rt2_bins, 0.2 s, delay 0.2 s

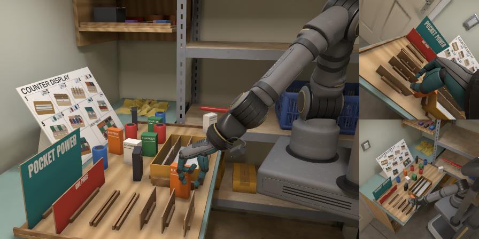R 284 373 98, 7 2 -100, 96 27 7, 8, tips 13 25 104, 13 54 105, 6 36 62. Base. Camera 5 933 461, 46 -83 -32, -87 -48 1

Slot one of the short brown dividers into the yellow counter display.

0 128 128 128 128 128 128 229 128 128 128 128 128 128 128 128 128 128 128 128
